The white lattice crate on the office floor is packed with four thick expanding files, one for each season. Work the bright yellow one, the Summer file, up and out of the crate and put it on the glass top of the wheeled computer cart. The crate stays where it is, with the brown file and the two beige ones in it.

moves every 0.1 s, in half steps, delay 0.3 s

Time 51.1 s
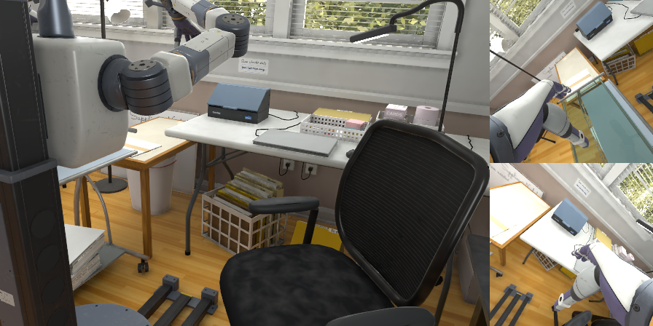C521 R448534607500600500538500592096t515488623i521606624m504606625r487607622l472604602e492512526 L323537605500600500462500408096t515512623i521394624m504394625r487393622l472396602e270543539

hold
B501500498
B502500491
B504500482
B506500473
B508500465
B510501457
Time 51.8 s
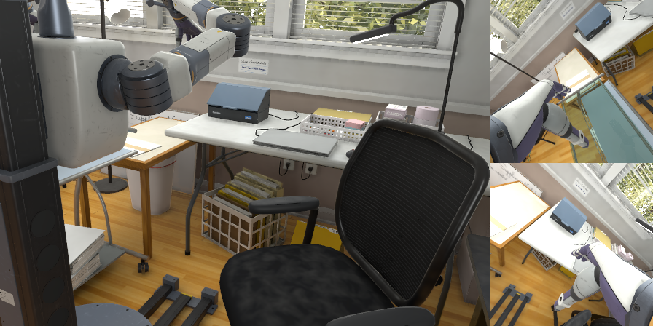C521 R450534607500600500540500592096t515488623i521606624m504606625r487607622l472604602e493512526 L326537606500600500460500408096t515512623i521394624m504394625r487393622l472396602e271543541

B512501449
B514501441
B516502435
B517504430
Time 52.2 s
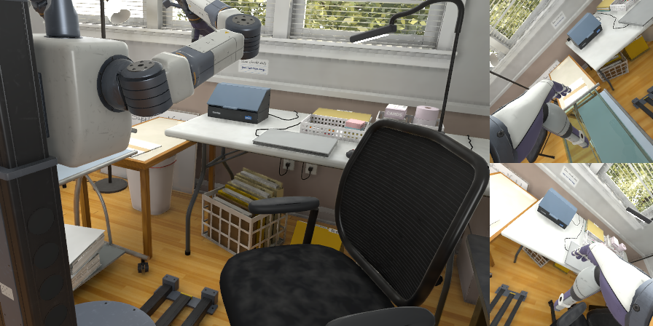C521 R467534603500600500550500587096t515488623i521606624m504606625r487607622l472604602e500512518 L343537616500600500450500413096t515512623i521394624m504394625r487393622l472396602e280543555

B519505425
B520505421
B520507418
B520509416
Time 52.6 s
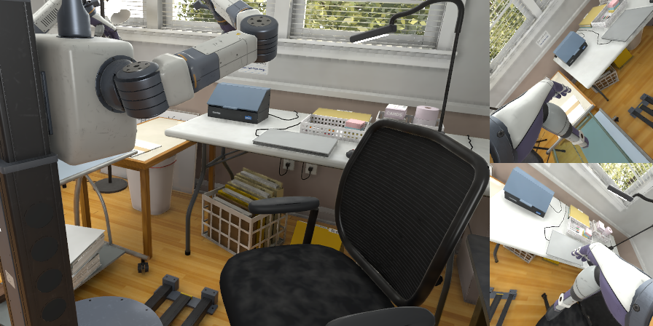C521 R495534592500600500565500576096t515488623i521606624m504606625r487607622l472604602e510512504 L376537629500600500434500424096t515512623i521394624m504394625r487393622l472396602e301543580

B520510414
B520511415
B518513416
B517514417
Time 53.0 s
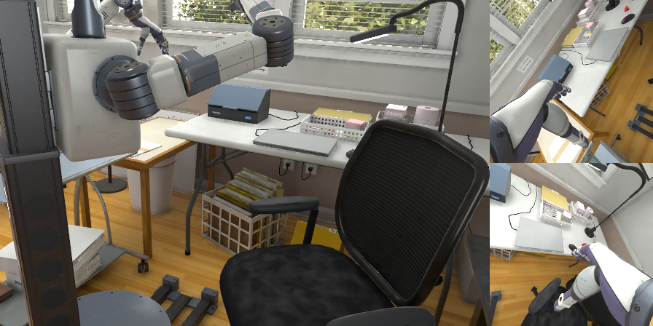C521 R524534573500600500582500558096t515488623i521606624m504606625r487607622l472604602e518512484 L417537638500600500418500442096t515512623i521394624m504394625r487393622l472396602e333542607

B516513421
B514513424
B512513429
B510512434
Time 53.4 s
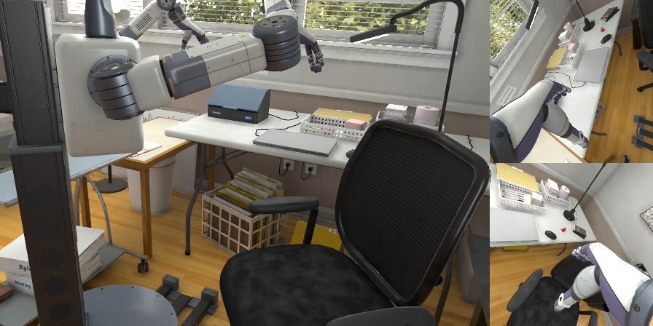C521 R546534549500600500593500536096t515488623i521606624m504606625r487607622l472604602e519512463 L458537637500600500407500464096t515512623i521394624m504394625r487393622l472396602e369542628

B508512440
B506511448
B506509456
B505507465
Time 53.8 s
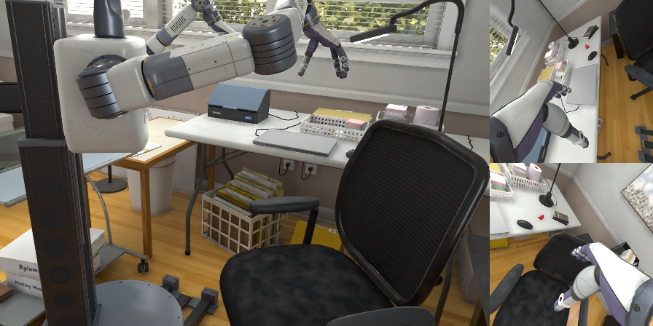C521 R558534525500600500599500516096t515488623i521606624m504606625r487607622l472604602e514512446 L490537629500600500401500484096t515512623i521394624m504394625r487393622l472396602e402542639

B503505473
B501504481
B500502490
hold
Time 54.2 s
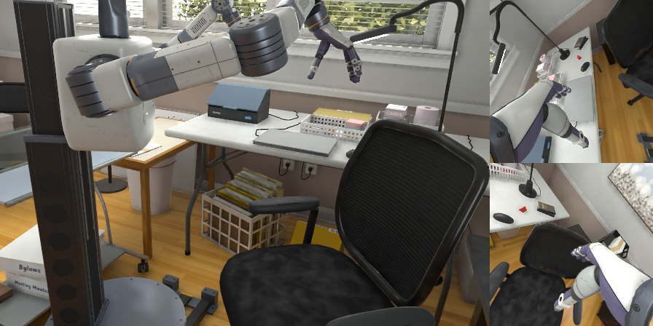C521 R562534510500600500600500504096t515488623i521606624m504606625r487607622l472604602e508512436 L507537622500600500400500496096t515512623i521394624m504394625r487393622l472396602e424542643

hold
hold
hold
hold
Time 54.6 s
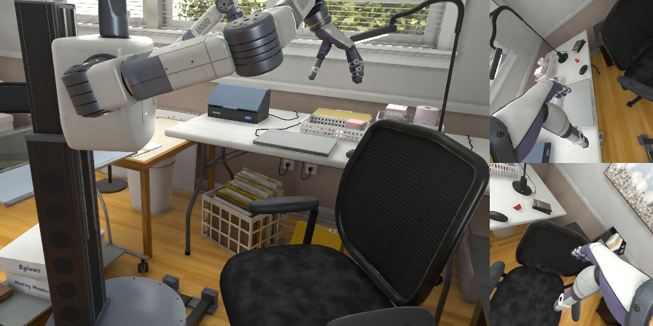C521 R562534507500600500600500502096t515488623i521606624m504606625r487607622l472604602e506512434 L510537620500600500400500498096t515512623i521394624m504394625r487393622l472396602e429543643

R500494500 L501508497498496501500
R500488500 L503520492496492500500
R500474500 L504540485492486501500
R500462500 L506556478489480500500
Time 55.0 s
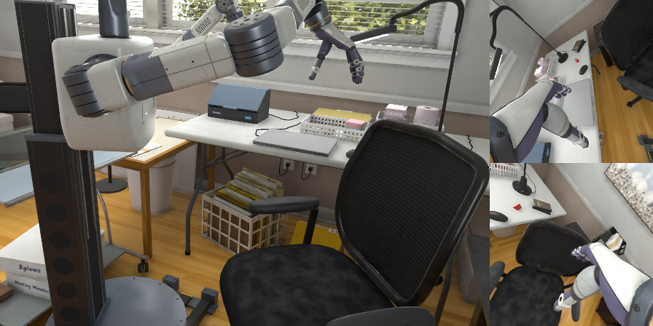C521 R562534507500600500600500502096t515488623i521606624m504606625r487607622l472604602e506512434 L510537620500600500400500498096t515512623i521394624m504394625r487393622l472396602e429543643

R500448500 L509574470485474500500
R500442500 L511588465481470502500
R500444500 L508596464479466502500e497576482
R500452500 L503596466481464502500e479566483
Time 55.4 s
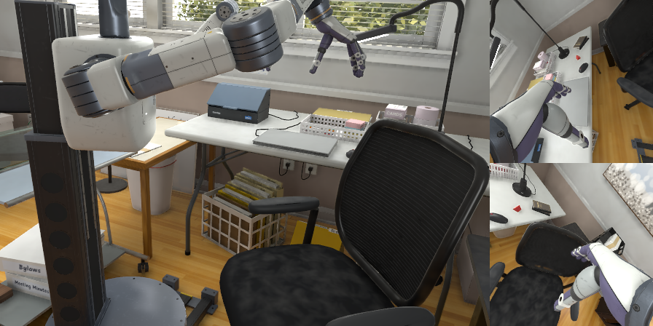C521 R562529507500600500600500502096t515488623i521606624m504606625r487607622l472604602e505510435 L511545617500600494401499488096t515512623i521394624m504394625r487393622l472396602e431550642

R500466500 L491592474480464500500e472574475
R498476501 L480590478481466502500e467584469
L463588490481466502500e448578466
L454582498484466503500e436574462
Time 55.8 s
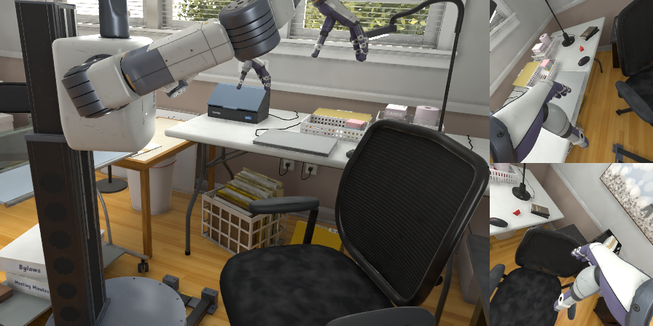C521 R562519507500600500600500502096t515488623i521606624m504606625r487607622l472604602e503505438 L513563609502598481406496466096t515512623i521394624m504394625r487393622l472396602e431566639

L449572503486468502500e431564462
L456560504488474503500e434542468
L468544503490482502500e447522479
L479528502494488502500
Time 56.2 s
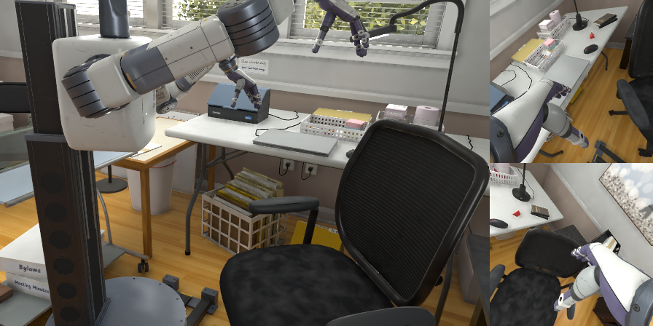C521 R562517507500600500600500502096t515488623i521606624m504606625r487607622l472604602e502503439 L506579607507595470416490446096t515512623i521394624m504394625r487393622l472396602e422581632

L489512500
L496504502
hold
hold
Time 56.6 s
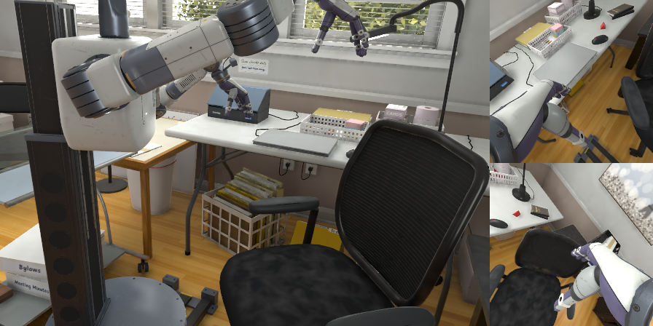C521 R562517507500600500600500502096t515488623i521606624m504606625r487607622l472604602e502503439 L500587608510594466423485437096t515512623i521394624m504394625r487393622l472396602e412588627

hold
R500502500 L499502498
R500508500e500508500 L499508498e499510498
R500518500e500518500 L500518500e499520498
R500528500e501530502 L500528500e500530500
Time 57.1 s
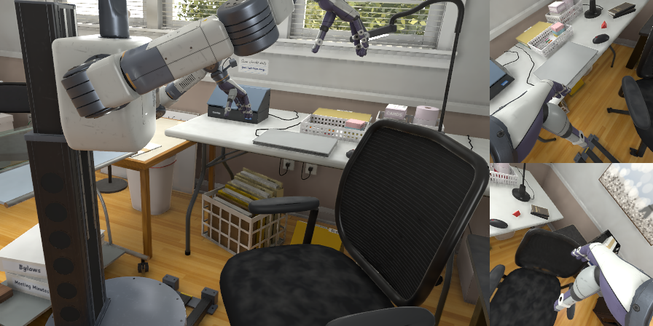C521 R562517507500600500600500502096t515488623i521606624m504606625r487607622l472604602e502503439 L499587608510594466424485437096t515512623i521394624m504394625r487393622l472396602e411588627

R502536499e501538502 L502538499e501538502
R500546500e500546500 L502546499e500546500
R500554500e501550497 L500554500e497550497
R500558500e503552497 L500556500e494552496
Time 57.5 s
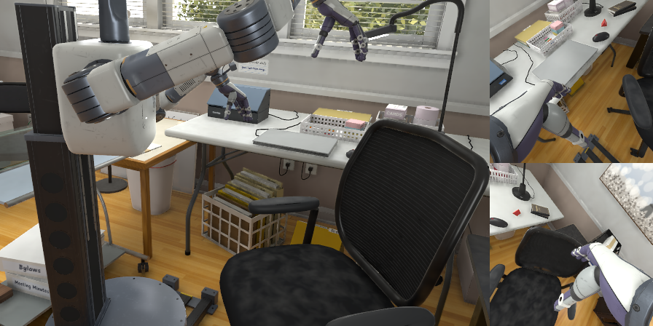C521 R562521507500600500600500502096t515488623i521606624m504606625r487607622l472604602e503506439 L499591608510594466423485437096t515512623i521394624m504394625r487393622l472396602e411591626

R500554500e501550497 L500554500e494550496
R500550500e502546499 L500548500e497548499
R500544500e500544500 L500544500e500546500
R500544500e500546500 L500544500e500546500
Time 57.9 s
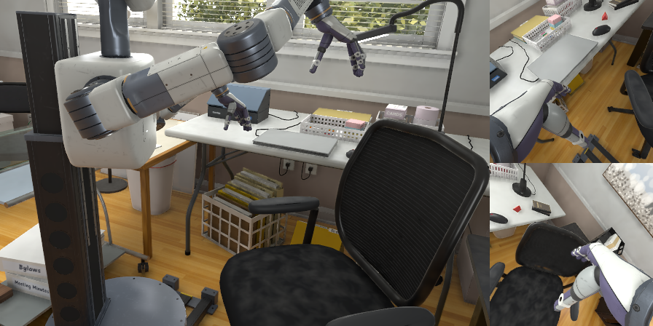C521 R562531507500600500600500502096t515488623i521606624m504606625r487607622l472604602e503516439 L500601608510594466423485437096t515512623i521394624m504394625r487393622l472396602e411601626

R500542500e499544503 L500542500e500544500
R500542500e499542503 L500542500e500544500
R500544500e500544500 L500544500e498544501
R500546500e500544500 L500546500e498544501
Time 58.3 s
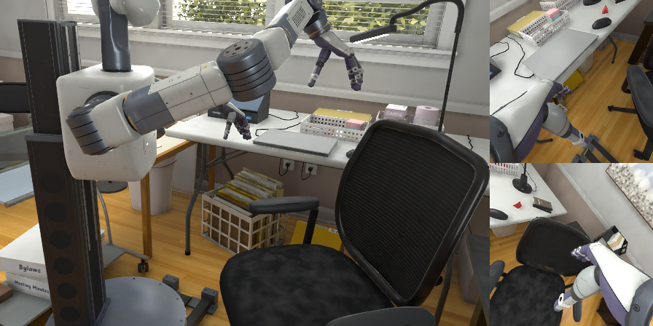C521 R562540507500600500600500502096t515488623i521606624m504606625r487607622l472604602e503525438 L500610608510594466423485437096t515512623i521394624m504394625r487393622l472396602e411610625

R500544500e500544500 L500544500e500546500
R500542500e498544501 L500542500e500544500
R500542500e499544503 L500542500e500544500
R500546500e500546500 L500546500e498546501
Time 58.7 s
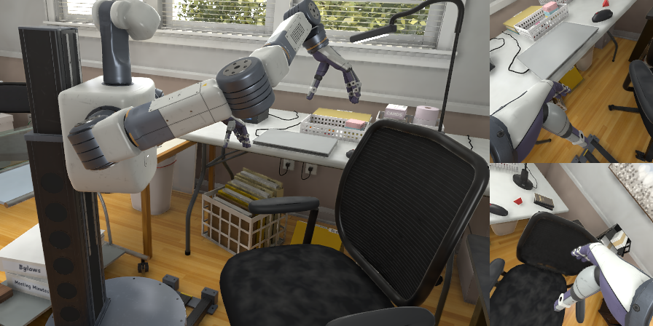C521 R562549507500600500600500502096t515488623i521606624m504606625r487607622l472604602e503533438 L500619608510594466423485437096t515512623i521394624m504394625r487393622l472396602e410618625

R500546500e500546500 L500546500e500546500
R500546500e500546500 L500546500e500546500
R500544500e498544501 L500544500e501546502
R500548500e500548500 L500546500e500548500
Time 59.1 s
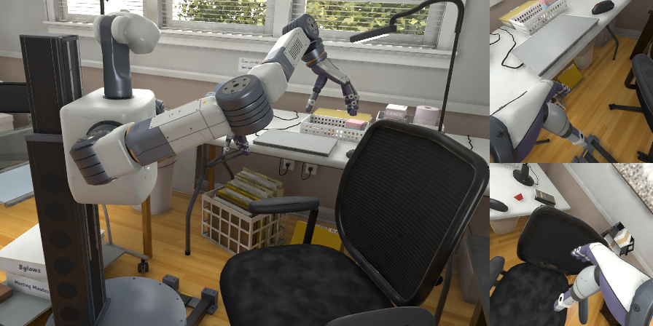C521 R562557507500600500600500502096t515488623i521606624m504606625r487607622l472604602e503542439 L500628608510594466423485437096t515512623i521394624m504394625r487393622l472396602e411627626

R500546500e500546500 L500546500e500546500
R500546500e500546500 L500546500e500546500
R500544500e498544501 L500546500e500546500
R500546500e500546500 L500546500e500546500
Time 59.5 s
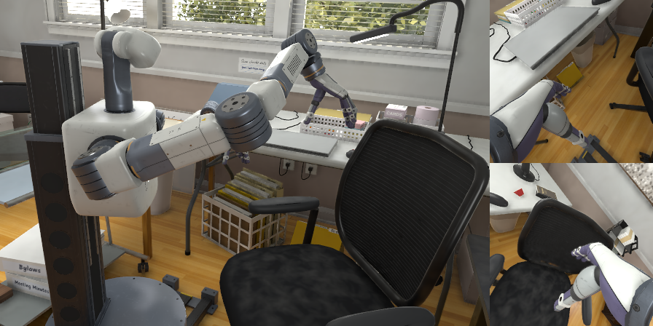C521 R562566507500600500600500502096t515488623i521606624m504606625r487607622l472604602e503551439 L500636608510594466423485437096t515512623i521394624m504394625r487393622l472396602e411636626

R500546500e500548500 L500546500e500546500
R500546500e501546502 L500544500e500546500
R500542500e499544503 L500542500e501544502
R500536500e498540505 L500536500e504540505
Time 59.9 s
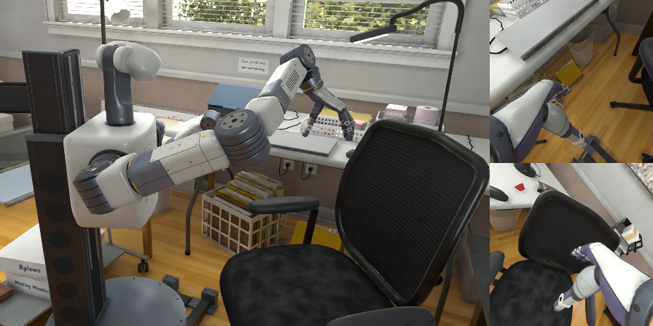C521 R562575507500600500600500502096t515488623i521606624m504606625r487607622l472604602e503559439 L500645608510594466423485437096t515512623i521394624m504394625r487393622l472396602e411645626

R500526500e498532505 L500526500e505532507
R500516500e499520503 L500516500e503520503
Le500508500
hold
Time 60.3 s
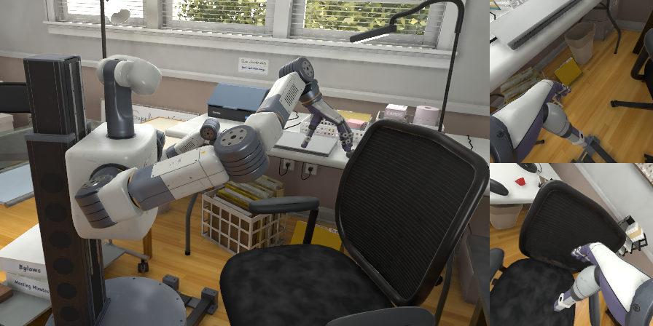C521 R562583507500600500600500502096t515488623i521606624m504606625r487607622l472604602e503568439 L499653608510594466424485437096t515512623i521394624m504394625r487393622l472396602e411653626

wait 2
R500502500
R500508500e500506500 L500506500e500506500
R500516500e500516500 L500516500e500516500
R500526500e500526500 L500526500e500526500
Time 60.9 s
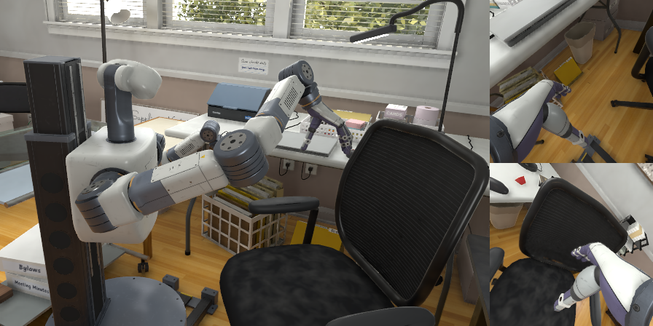C521 R562584507500600500600500502096t515488623i521606624m504606625r487607622l472604602e503571439 L499654608510594466423485437096t515512623i521394624m504394625r487393622l472396602e411656626

R500534500e498534501 L500536500e500536500
R500544500e500542500 L500544500e498544501
R500552500e501550497 L500552500e497550497
R500558500e503552497 L500556500e493552494
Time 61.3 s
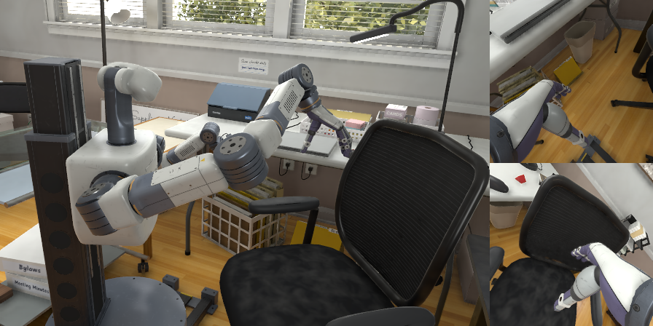C521 R562587507500600500600500502096t515488623i521606624m504606625r487607622l472604602e503573439 L499657608510594466423485437096t515512623i521394624m504394625r487393622l472396602e411658626

R500552500e501548497 L500552500e496548495
R500548500e500546500 L500548500e497546499
R500544500e501544502 L500544500e500544500
R500544500e501544502 L500544500e500544500
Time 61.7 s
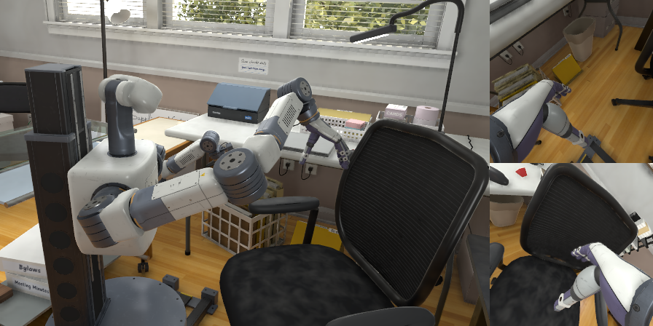C521 R562596507500600500600500502096t515488623i521606624m504606625r487607622l472604602e503582439 L499666608510594466423485437096t515512623i521394624m504394625r487393622l472396602e411667626

R501544502e500544500 L500544500e500544500
R501544502e500544500 L500544500e500544500
R500544500e500544500 L500544500e500544500
R500542500e500544500 L500542500e500544500
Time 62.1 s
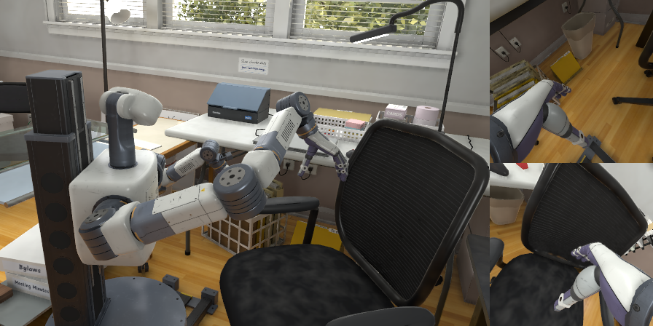C521 R562605507500600500600500502096t515488623i521606624m504606625r487607622l472604602e503591438 L499675608510594466423485437096t515512623i521394624m504394625r487393622l472396602e411676625

R500542500e500542500 L500542500e500544500
R500542500e500542500 L500542500e500542500
R500544500e500542500 L500544500e498544501
R500544500e500544500 L500544500e498544501
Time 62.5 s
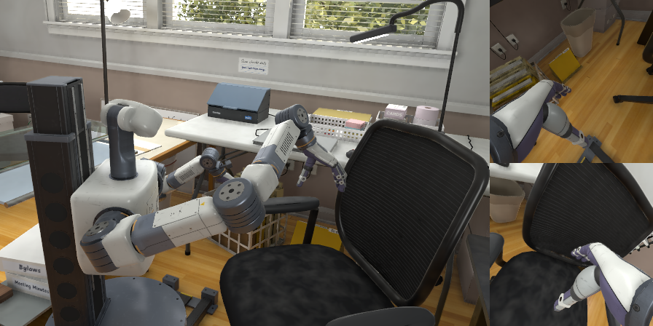C521 R562614507500600500600500502096t515488623i521606624m504606625r487607622l472604602e503599439 L499684608510594466423485437096t515512623i521394624m504394625r487393622l472396602e411684625

R500542500e498544501 L500542500e501544502
R500544500e500546500 L500544500e501546502
R500548500e500546500 L500546500e500548500
R500546500e500546500 L500546500e500546500
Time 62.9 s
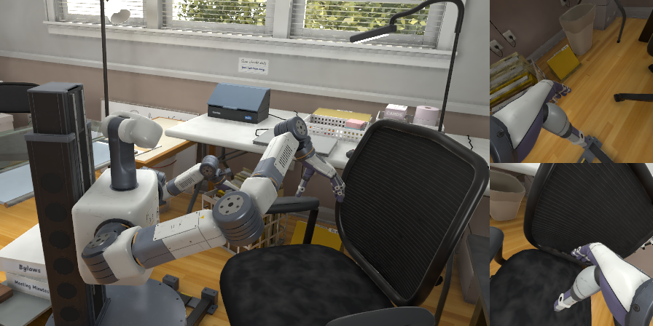C521 R562622507500600500600500502096t515488623i521606624m504606625r487607622l472604602e503608439 L499692608510594466423485437096t515512623i521394624m504394625r487393622l472396602e410693625

R500544500e500546500 L500544500e500546500
R500544500e500544500 L500544500e500544500
R500544500e500544500 L500544500e500544500
R500544500e500544500 L500546500e498544501
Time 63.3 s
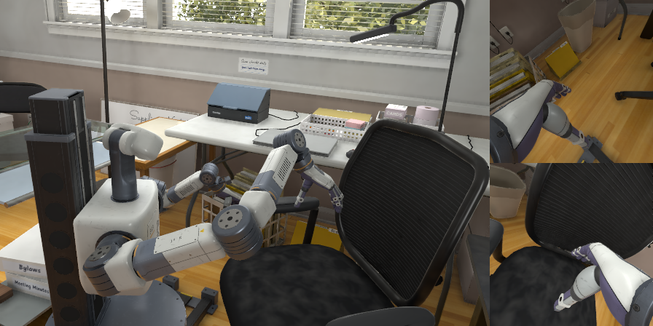C521 R562631507500600500600500502096t515488623i521606624m504606625r487607622l472604602e503616439 L499701608510594466423485437096t515512623i521394624m504394625r487393622l472396602e411701625

R500546500e500546500 L500546500e498546501
R500546500e500546500 L500546500e500546500
R500546500e500546500 L500546500e500546500
R500542500e498544501 L500542500e501544502
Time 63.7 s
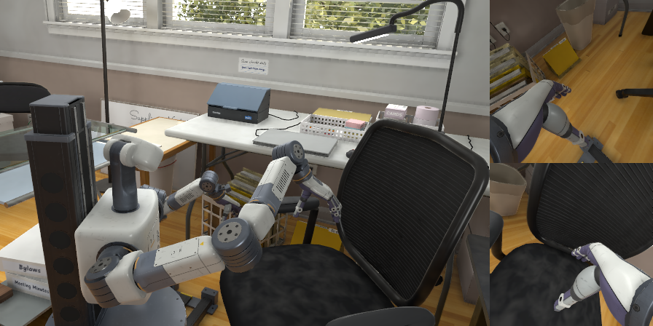C521 R562639507500600500600500502096t515488623i521606624m504606625r487607622l472604602e503625439 L499710608510594466423485437096t515512623i521394624m504394625r487393622l472396602e411710625

R500536500e497540503 L500536500e504540505
R500524500e498530505 L500524500e507532506
R500514500e499518503 L500514500e503518503
Le501506502
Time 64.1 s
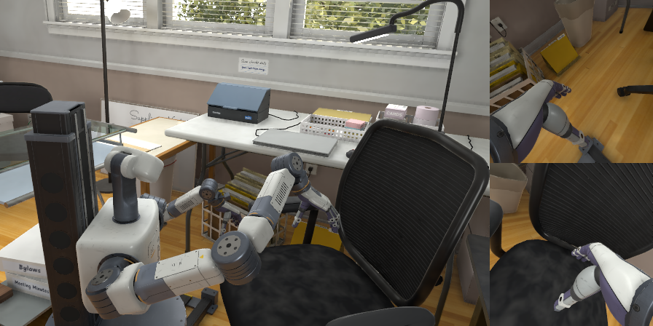C521 R562648507500600500600500502096t515488623i521606624m504606625r487607622l472604602e503634439 L499718608510594466423485437096t515512623i521394624m504394625r487393622l472396602e411719626

hold
hold
hold
L501500508502498499500t500490501i500510501m500511500r500511500l500508504
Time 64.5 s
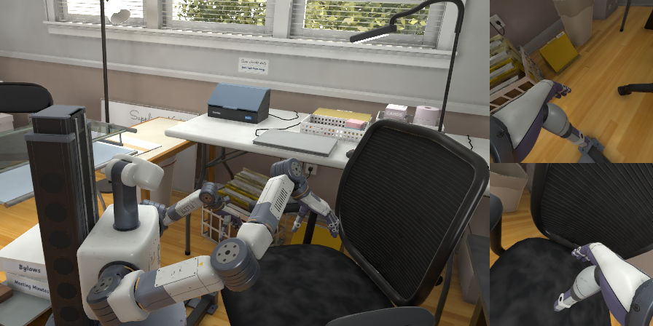C521 R562651507500600500600500502096t515488623i521606624m504606625r487607622l472604602e503638439 L499721608510594466423485437096t515512623i521394624m504394625r487393622l472396602e412723626

L500500520507496497500t500489501i500512501m500512500r500512500l500509505
L501498539515492494500t500487501i500513501m500512500r500512500
L501496552523490492500t500491500m500506500r500506500l501505502
L503494566528486490500t500489501i500505501r500506500l501505502
L502494575533486490500t500496500i500503500m500504500l500502501
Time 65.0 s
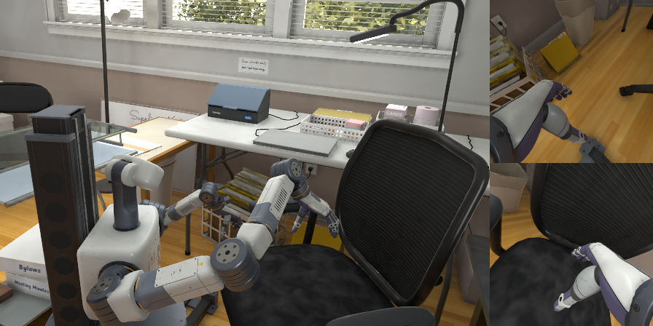C521 R562651507500600500600500502096t515488623i521606624m504606625r487607622l472604602e503638439 L500721609511594468424487436086t515504624i521403626m504402625r488402622l472402605e411723626

L501494578534484488500t500498500m500505500r500504500l500504501
L502496580534484488500i500501499l500503501
L501496578534484488500t500496500m500501500r500502500e474502490
L504496579535484489500t501481499i500508500m500504500e475500493
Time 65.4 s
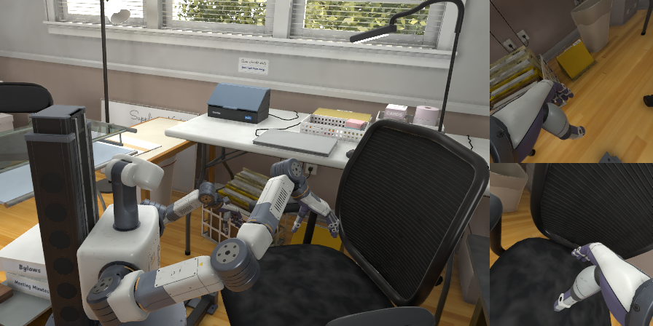C521 R562651507500600500600500502096t515488623i521606624m504606625r487607622l472604602e503638439 L500721622518597486429503429068t515493625i521411626m504409625r488410622l472407608e408723625

L504496579535484489500t500495500i500503500m500502500e479502492
L503498577534484488500t500505500i500499500m500501500e481508486
L503496573530484489500i500496500m500499500
L502498565528486490500
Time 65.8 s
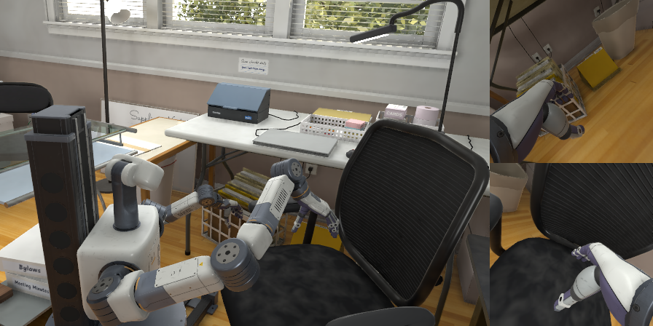C521 R562651507500600500600500502096t515488623i521606624m504606625r487607622l472604602e503638439 L501719638526596510438525426060t515488625i521413625m504413625r488412622l472410609e403724624

L504498549521490493500m500499500
L501500532515494495500
hold
hold
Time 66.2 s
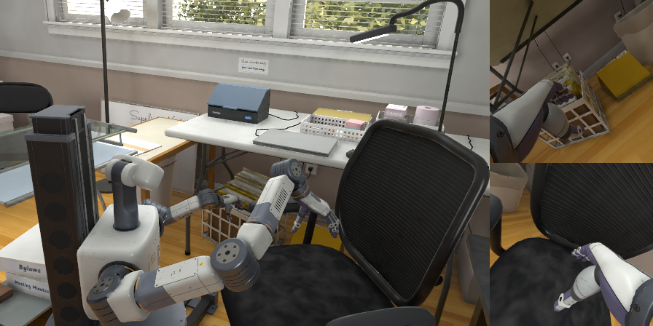C521 R562651507500600500600500502096t515488623i521606624m504606625r487607622l472604602e503638439 L502718653530590532448544427064t515492625i521413626m504414625r488413622l472410609e400725622

hold
L506500508496500502500
L511498519495498504500
L520494537491496508500
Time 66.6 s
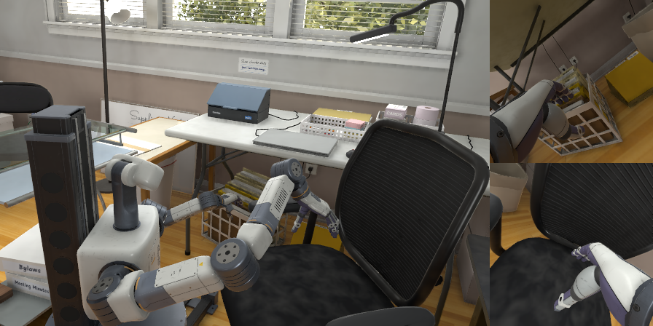C521 R562651507500600500600500502096t515488623i521606624m504606625r487607622l472604602e503638439 L502718658531587539451550429065t515493625i521413626m504413625r488413622l472410609e400726621

L529492553486494513500e546454546
L543490573479494518500e563432560
L548488586475492522500e571416563
L548488595474494520500e570410557
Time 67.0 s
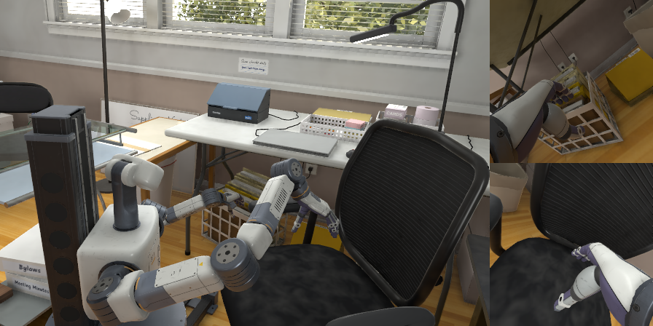C521 R562651507500600500600500502096t515488623i521606624m504606625r487607622l472604602e503638439 L504718662527589535450545426065t515493625i521413626m504413625r488413622l472410609e403724623

L539488596477496517500
L523492599482500510500
L508496599490506502500
L486506600496512491500
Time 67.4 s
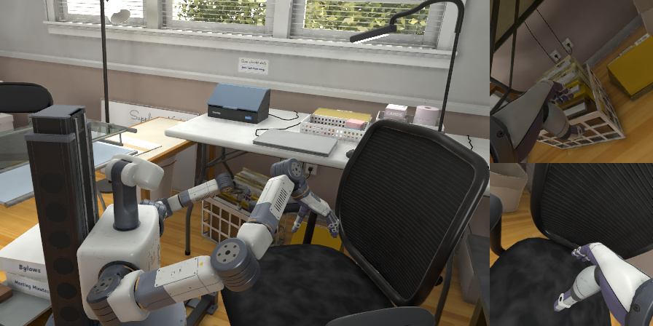C521 R562651507500600500600500502096t515488623i521606624m504606625r487607622l472604602e503638439 L513716678514597521449525418065t515493625i521413626m504413625r488413622l472410609e415709635

L471512600501518482500
L460518598503522477500
L457516597505522476500
L460514585506520478500e493514494
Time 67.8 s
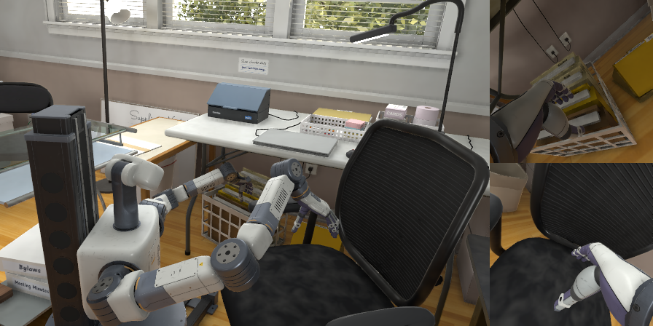C521 R562651507500600500600500502096t515488623i521606624m504606625r487607622l472604602e503638439 L513716697514598513445519419065t515493625i521413626m504413625r488413622l472410609e421700639

L467512571505516482500
L477508552505512487500
L486504532503506492500
L493502514502502495500
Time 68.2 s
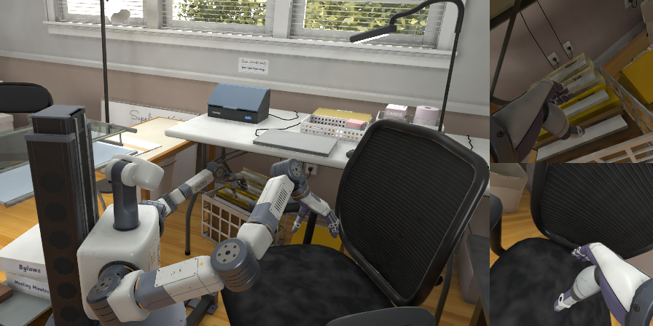C521 R562651507500600500600500502096t515488623i521606624m504606625r487607622l472604602e503638439 L506718714530594512437529428065t515493625i521413626m504413625r488413622l472410609e420706637

L498500505
L501502502500500500500
L500500500
hold
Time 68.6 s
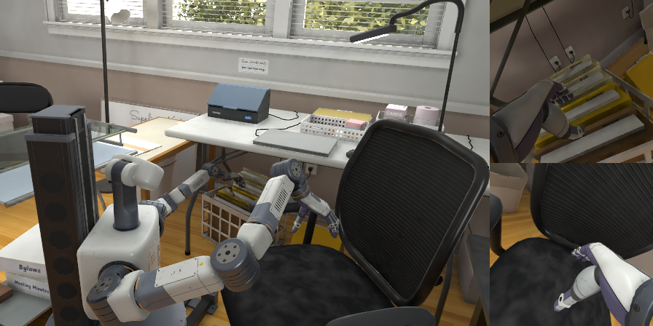C521 R562651507500600500600500502096t515488623i521606624m504606625r487607622l472604602e503638439 L504719720536592512436534431065t515493625i521413626m504413625r488413622l472410609e421705637

L505504507
L515514520500502500500
L523522527
L523530529
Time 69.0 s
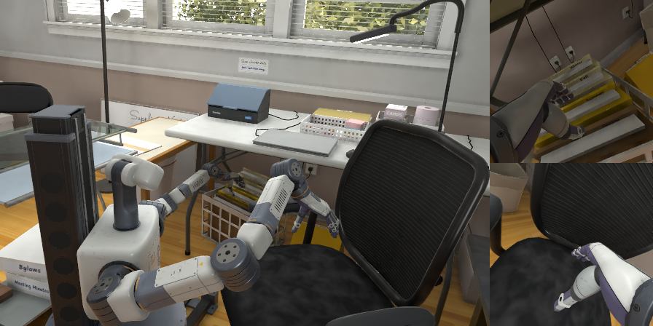C521 R562651507500600500600500502096t515488623i521606624m504606625r487607622l472604602e503638439 L504719720536593512436534431065t515493625i521413626m504413625r488413622l472410609e421705637

L523534523
L521538517
L517534510
L514528507
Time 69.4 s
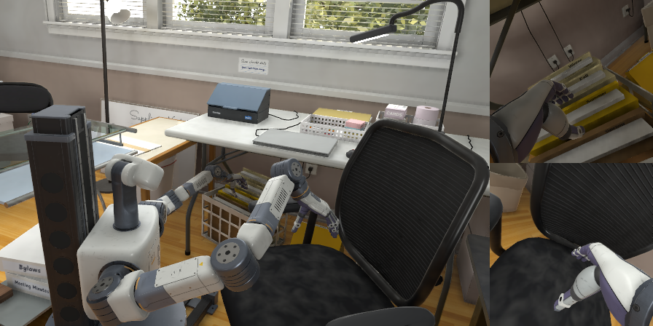C521 R562651507500600500600500502096t515488623i521606624m504606625r487607622l472604602e503638439 L508724725536593512435534432065t515493625i521413626m504413625r488413622l472410609e426701638

L511524506
L509522505
L508522503
L504524500
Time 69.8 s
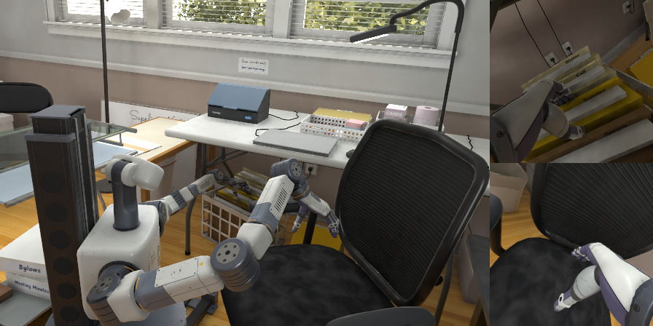C521 R562651507500600500600500502096t515488623i521606624m504606625r487607622l472604602e503638439 L511730727536593512435534432065t515493625i521413626m504413625r488413622l472410609e431701638

L504522498i500501500
L501522497
R500500500 L502516499t499503500
L500510500t499503499
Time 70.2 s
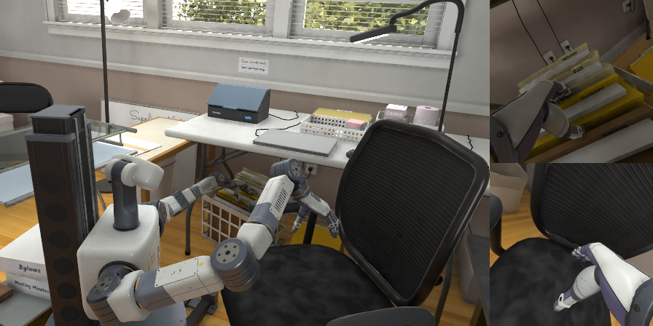C521 R562651507500600500600500502096t515488623i521606624m504606625r487607622l472604602e503638439 L512734728536592512435534432064t516491625i521412626m504413625r488413622l472410609e434702638

Ll500502501
hold
Lt499502500l500503501
Lt500495500i500504500m500505500r500505500l500501500
